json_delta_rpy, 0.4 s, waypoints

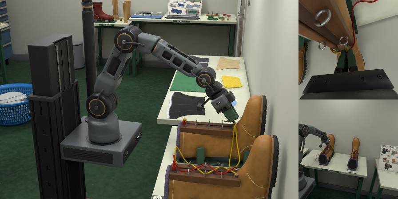R 615 -32 185, 60 -5 -80, 7 100 -1, 6. Base. Camera 668 -1458 799, -25 90 -36, 96 26 0

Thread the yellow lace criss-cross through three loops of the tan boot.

{"arm": {"position": {"x": -5.9, "y": -0.6, "z": -5.4}, "rotation": {"roll": 0.0, "pitch": -0.1, "yaw": 0.0}, "grip": 0.00}, "base": {"forward": 0.1, "left": 0.0, "turn_left": 0.0}}
